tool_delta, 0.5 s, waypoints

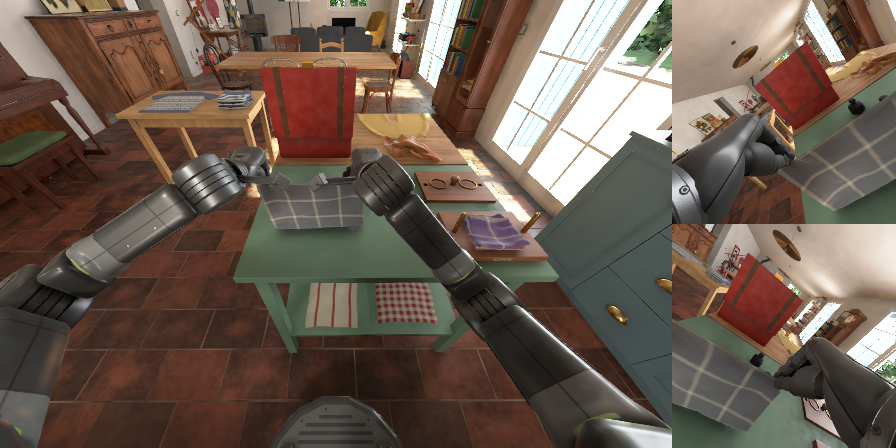R 53 319 463, -1 87 49, 0 -49 87, 0, tips 16 43 126, 22 53 126, 4 48 126, -12 47 121, -28 49 109. L -172 317 464, 1 87 49, -1 49 -87, 0, tips 12 -44 125, 21 -46 124, 4 -50 128, -12 -47 122, -28 -49 109. Base. Head 0 40. Camera 528, 0 71 70, 100 0 0

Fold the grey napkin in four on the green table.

R500625477512501500501t501523492i498487495m501494497l500501500 L500377478488501500500t504481492i499506497m501508496r500499500l500499500 B500500500
